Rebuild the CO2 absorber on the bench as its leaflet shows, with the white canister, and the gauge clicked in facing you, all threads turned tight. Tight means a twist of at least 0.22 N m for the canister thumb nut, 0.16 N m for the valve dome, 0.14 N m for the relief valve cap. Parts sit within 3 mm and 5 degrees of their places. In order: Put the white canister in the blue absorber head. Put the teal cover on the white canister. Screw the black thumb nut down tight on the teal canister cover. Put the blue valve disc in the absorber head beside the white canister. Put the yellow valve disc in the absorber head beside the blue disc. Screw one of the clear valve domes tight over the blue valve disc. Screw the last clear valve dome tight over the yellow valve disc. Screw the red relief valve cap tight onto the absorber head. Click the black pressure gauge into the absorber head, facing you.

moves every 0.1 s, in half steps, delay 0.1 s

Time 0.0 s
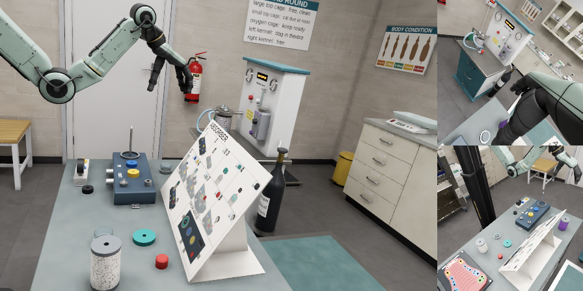C519 R461549535500600500580500560115t519487648i527625649m505626650r484626645e383552490

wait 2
Ri501500500m501500500r500488501
Ri502500500m502500500r500451492
Ri503500500m502500500r502430465
Rm502500500r503442438
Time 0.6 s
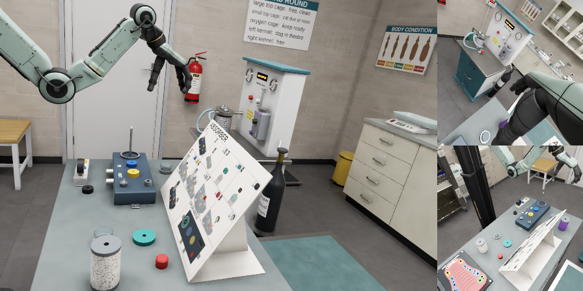C519 R461549535500600500580500560115t519487648i529625649m507626650r483590642e383552490

Rr503474446
hold
Rr500500492
hold
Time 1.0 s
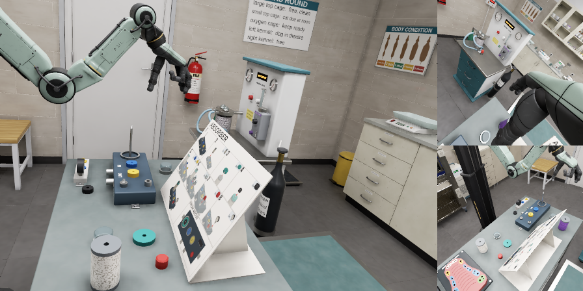C519 R461549535500600500580500560115t519487647i530625649m508626650r486548581e383552490

B500500498
B499500493
B499500485
B498500477
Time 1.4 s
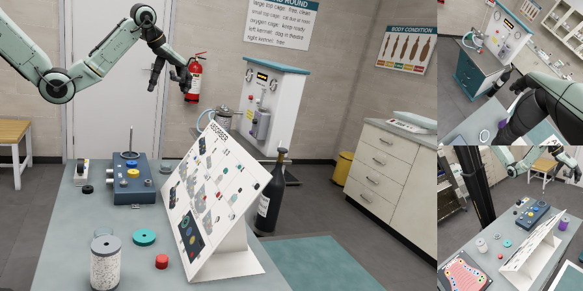C519 R463549532500600500581500558115t519487647i530625649m508626650r486548580e384552488

B497500470
R502500496 B497500464
B496500458
B496500453
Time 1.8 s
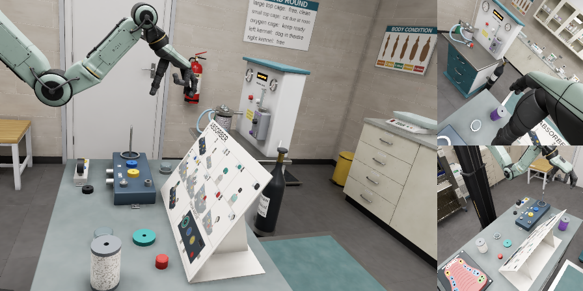C519 R468549516500600500586500551115t519487647i530625649m508626650r486548580e385552481

B495500448
B495500443
R500500498 B494500439
B494500437
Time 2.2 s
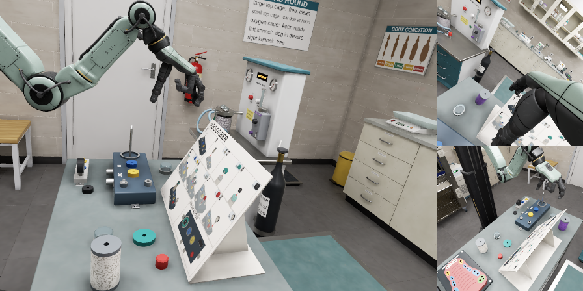C519 R475549482500600500594500534115t519487647i530625649m508626650r486548580e387552463

B494500434
B494500433
B494500433
B494500433
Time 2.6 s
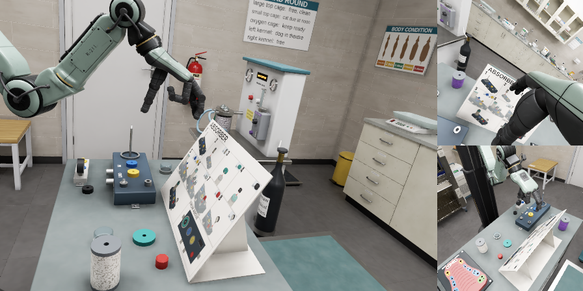C519 R476549450500600500599500516115t519487647i530625649m508626650r486548580e386552448

B494500434
B494500436
B494500439
B494500442
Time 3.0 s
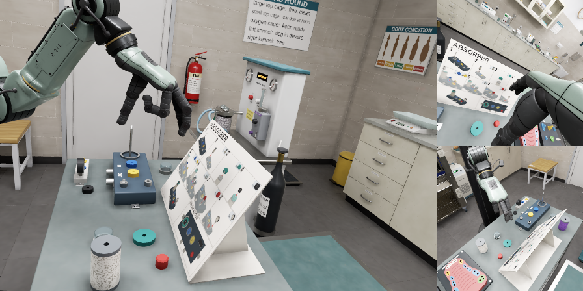C519 R469549410500600500600500494115t519487647i530625649m508626650r486548580e380552426

B495500446
B496500451
B496500457
R501500501 B496500463
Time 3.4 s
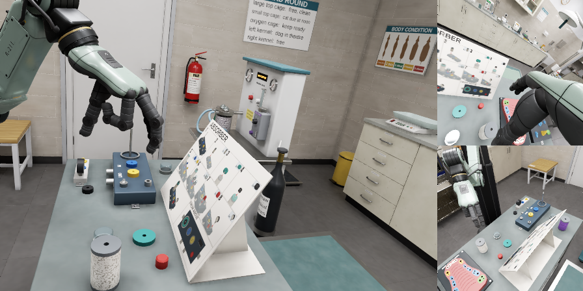C519 R460549387500600500598500481115t519487647i530625649m508626650r486548580e375552416

B497500470
R500498503 B498500476
B498500483
R502500504 B499500491
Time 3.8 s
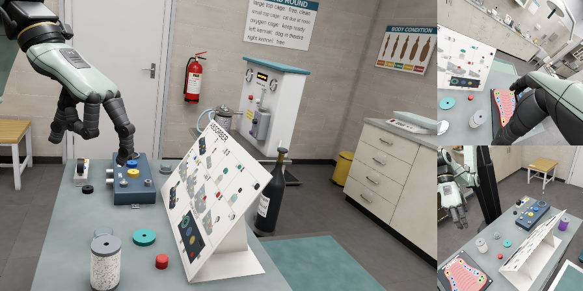C519 R452549373500600500596500472115t519487647i530625649m508626650r486548580e370552409

hold
hold
R503514502t500501500i500497501m500499500 B500500500
R506530505t500504501i500493501m500496500
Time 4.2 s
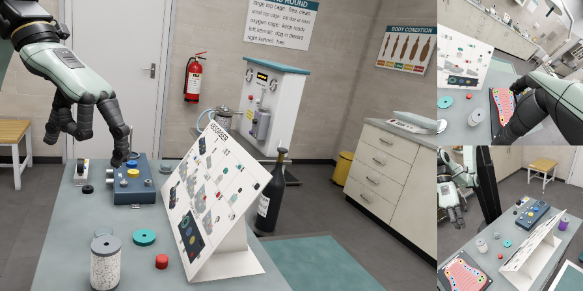C519 R452550372500600500596500471115t520487648i530624649m508626650r486548580e369552408

R513554509t500507501i500490501m500492500
R517574515500502500500t500509501i500490500m500490500
R520588517t500511500i500490499m500489500
R521592518t500511500i500490500m500489500
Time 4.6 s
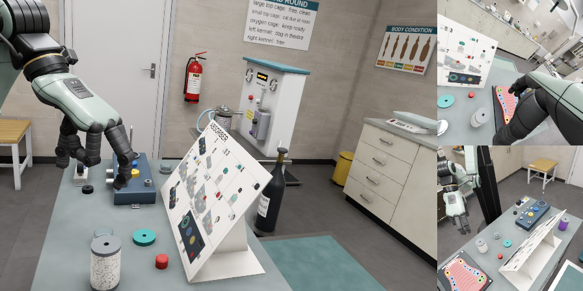C519 R455565374500600500595500470095t520498649i530610650m508614650r486548580e365558413

R521592518t500511500i500496500m500490500
R520592517498502499500t500505500i500496500m500495500
R518590513t500504500i500496500m500495500
R515582511t500503500i500499500m500498500r500500499
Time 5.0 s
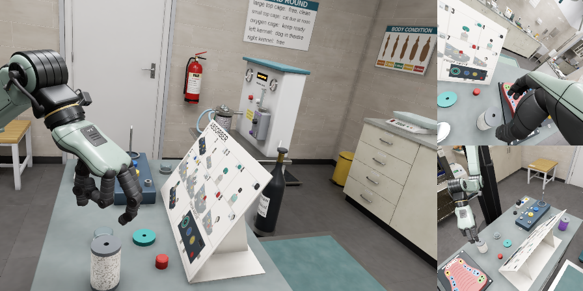C519 R460586378499600500595501469078t520508649i530603650m508605650r486548580e360562419

R510562507t501520499i500492500m500490499r500501497
R502540504t500501500i500499500m500498500r500501500
R499518502t500508500i500495500m500495500r500500499
R498504499t499492500i500503500m500503500r500500501
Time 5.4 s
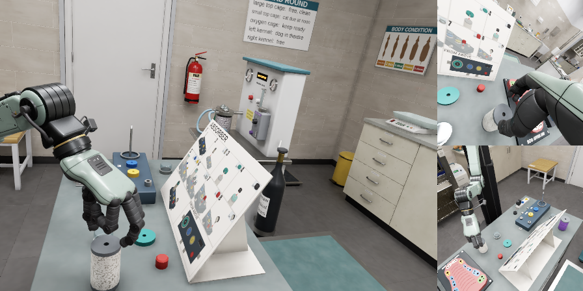C519 R461595379499600500595500469064t520516649i530599650m508599650r486549579e358564420

hold
Rr500500501
R500502500
R498510499
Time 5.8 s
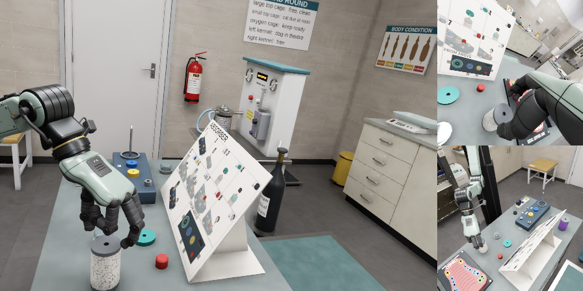C519 R461595379500600500595500469071t519511649i530601650m508601649r486549579e358564421

R495520496503502500500
R495532496
R497542498500500500500
R500538500
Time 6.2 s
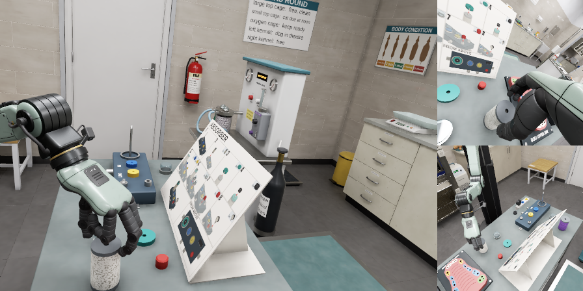C519 R460601378500600501595500469071t519511649i530602650m508601649r486549580e356565421

R499526502
R499510502
R500502500
hold
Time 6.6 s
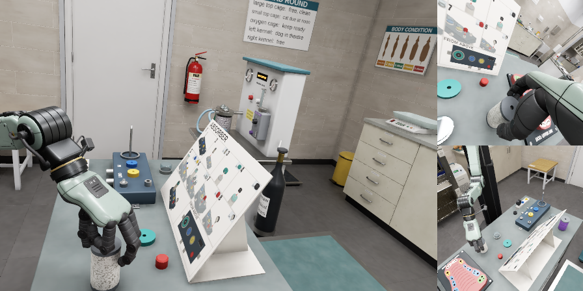C519 R460605378500600500595500469071t519511649i530602650m508601649r486549580e355566421

hold
Rt500504500i500497500m500497500
Rt500506500i500496500m500495500
Ri500496500
Rt500504500i500495500m500495500
Rt500504500i500495500m500496500
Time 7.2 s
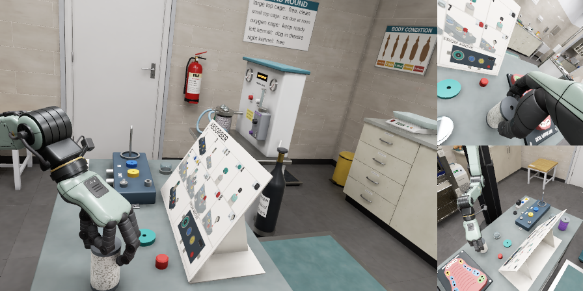C519 R460605378500600500595500469062t519516649i530598650m508597649r486549580e355566421

Ri500495500m500495500
Rt500499500i500495500m500496500
Ri501495500m500496500
Ri501494500m500499500
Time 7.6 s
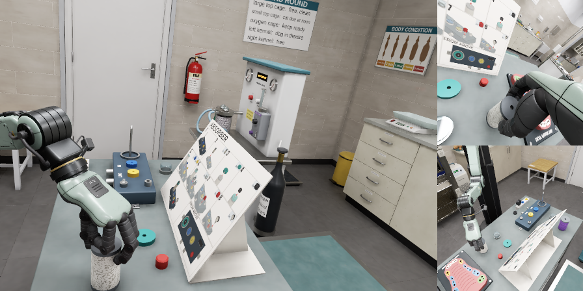C519 R460605378500600500595500469055t519518649i530591650m508591650r486549580e355566421

Rt500507500i500497500m500498500
Rt501521497i499492498m500492498r500500497
Rt503533493i498486497m500486496r500500496
R500492500t503535491i498483496m500485495
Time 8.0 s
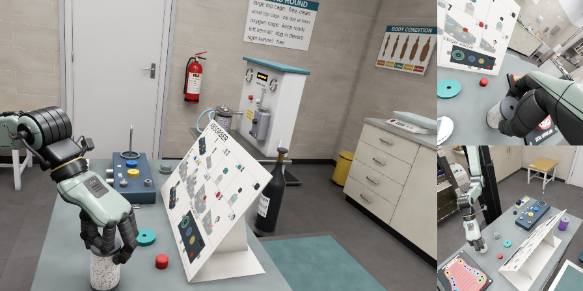C519 R460606378500600500595500469050t519520649i531589650m508589649r486549578e355566421

R500476500t503536491i498480496m499482495r500500497
R500456503r500500497
R499438509500498500500r500500497
R494436528500494500500i498481495r500501497
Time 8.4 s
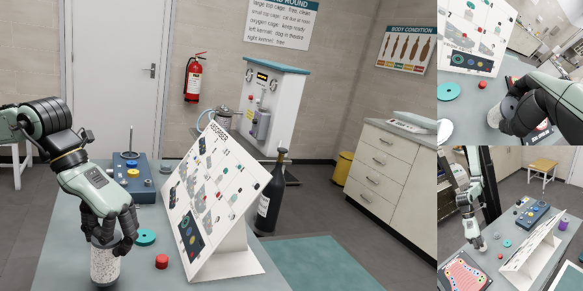C519 R460597379500600500595500469049t519520649i531588650m507589650r487549573e356565421

R490452555500490500500
R485468581500486500500r500501497
R482470603500480500500
R478470615502478501500t504537490r500501497
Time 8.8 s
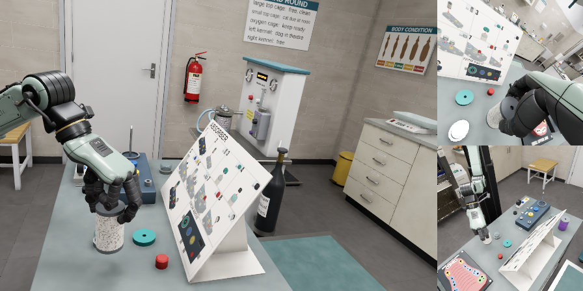C519 R457589396501600500598499480049t519520649i531587650m507588650r486550570e354568427

R477468620502478501500
R477468619502476501500
R479468621502476501500
R479468621502476501500
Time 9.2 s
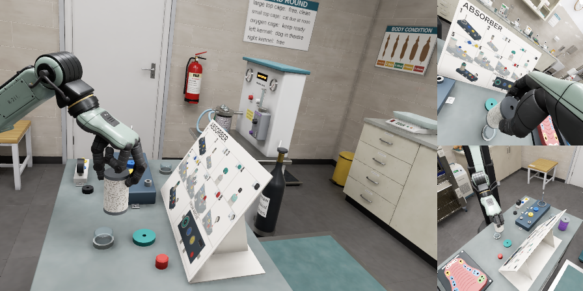C519 R453583418501600500600499494049t519520649i531588650m507589650r486551568e351570433

R479466621502476501500
R477468620502476501500
R477468620502478501500
R479468621502478501500
